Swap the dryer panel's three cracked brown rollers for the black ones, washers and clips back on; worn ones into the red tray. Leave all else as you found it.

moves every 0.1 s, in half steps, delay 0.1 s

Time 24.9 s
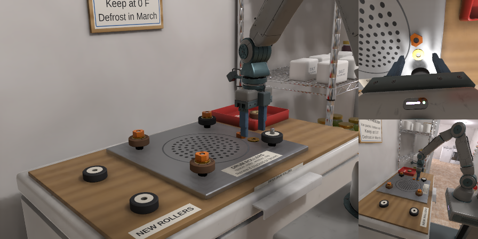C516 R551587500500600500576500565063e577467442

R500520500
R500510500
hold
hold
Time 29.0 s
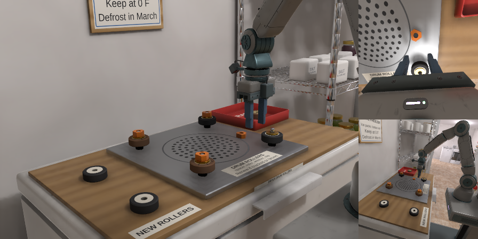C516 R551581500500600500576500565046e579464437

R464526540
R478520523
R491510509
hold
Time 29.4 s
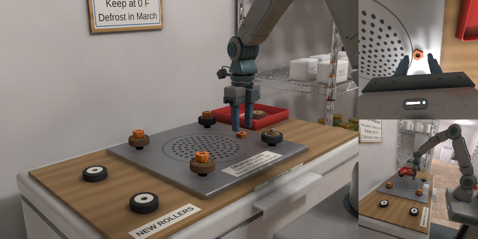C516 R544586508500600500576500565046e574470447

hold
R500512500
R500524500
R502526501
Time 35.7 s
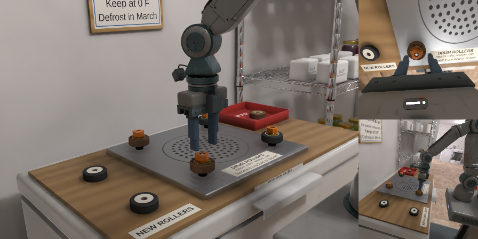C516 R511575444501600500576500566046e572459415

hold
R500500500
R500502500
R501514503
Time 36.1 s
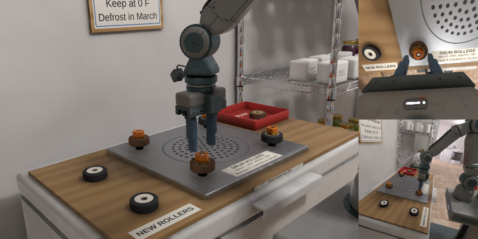C516 R511575444500600500576500565046e571459416

R502528505
R500530504
R499522502
R501512498
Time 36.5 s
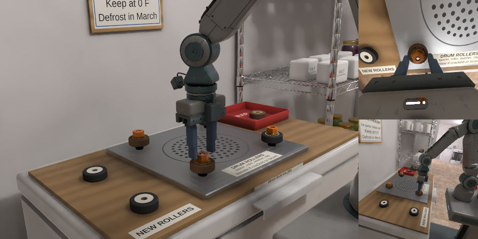C516 R511580445500600500576500565046e569460418

hold
hold
hold
R499500502500500500460
R499500502500500500460
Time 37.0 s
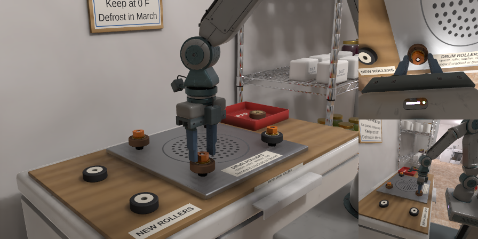C516 R511581444500600500576500566046e568460419

R502500501500500500460
hold
R500494500
R500480500
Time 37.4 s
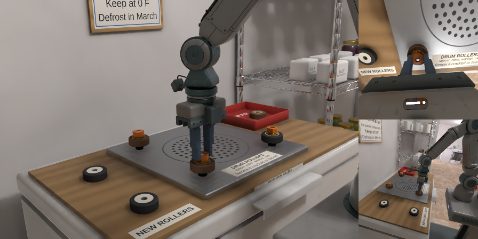C516 R511581445500600500576500566026e568460419

R500460500
R499444502
R482456520
R457484551
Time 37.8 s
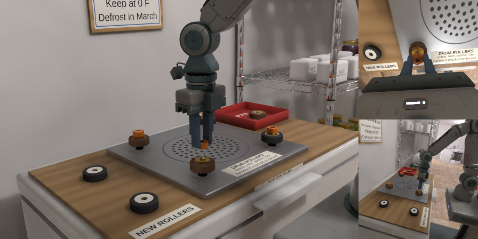C516 R510572445500600500576500566026e571459415

R439514571
R435536574
R447550562
R461564546e452540557
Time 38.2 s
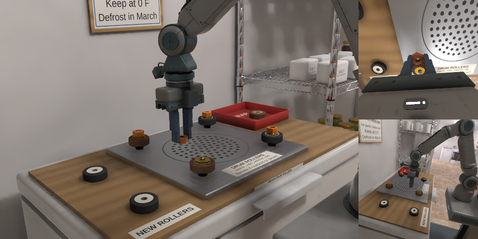C516 R498576459501600499575500566026e562464425

R474564528
R487550514
R496534505
R500524500
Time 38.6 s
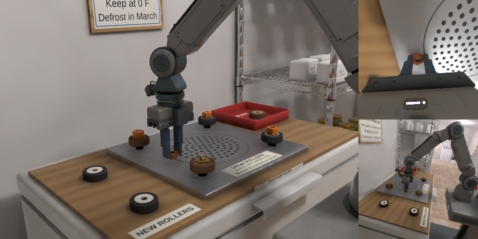C516 R493588464500600500575500566026e553471435

R500516500
hold
hold
R500500500502502501520
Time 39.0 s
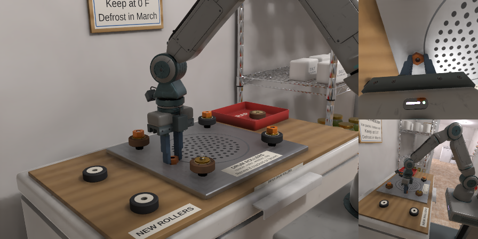C516 R493591464500600500575500566026e552473436

hold
R500500500500500500500
hold
R501496498
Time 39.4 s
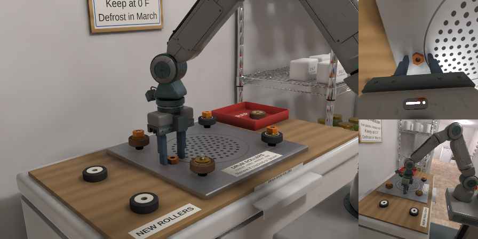C516 R493591464500600500576500565046e552473436

R506482492
R516464483
R534454465
R548456445
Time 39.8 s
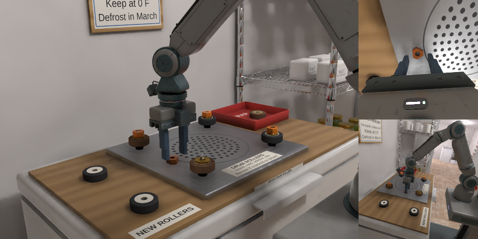C516 R496586462500600500576500565046e554470433

R554470435
R556488436
R546502448
R532508464
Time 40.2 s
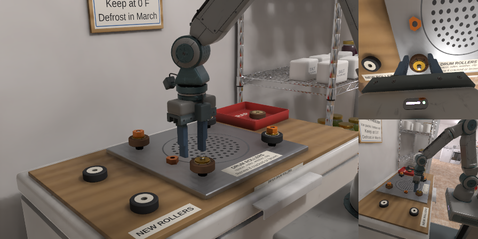C516 R507581449500600500576500565046e565462422

R518512480
R510512489
R505508494
R501502498
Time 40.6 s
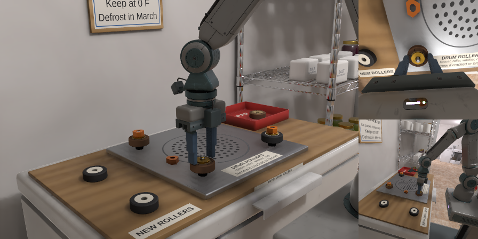C516 R511583444500600500576500565046e567461420

hold
hold
R500500500500500500460
R500500500500500500460
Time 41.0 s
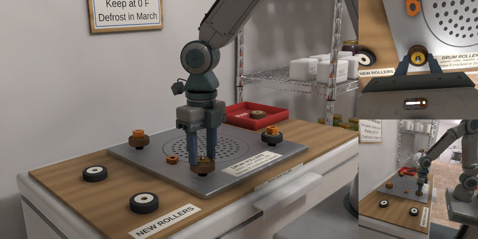C516 R511583444500600500576500565046e567461420

R500500500500500500460
hold
R500498500
R500484500
R500466500
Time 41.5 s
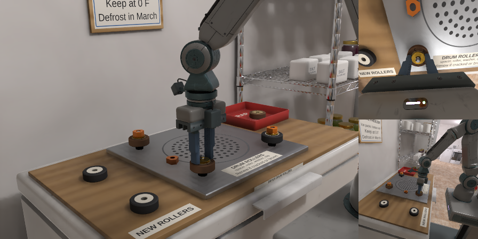C516 R511583444500600500576500565033e567461420

R501448498
R498444504
R484466521
R468498540
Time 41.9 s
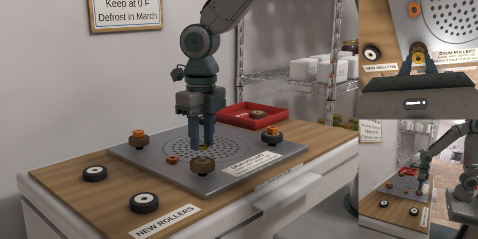C516 R510573444500600500576500565033e572459415

R461526546
R465540539
R473552529
R481558522
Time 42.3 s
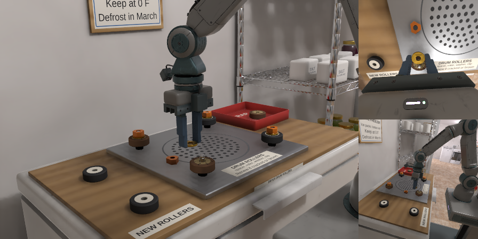C516 R503577453500600500576500565033e564462423

R490556513
R495546506
R499534502
R500522500
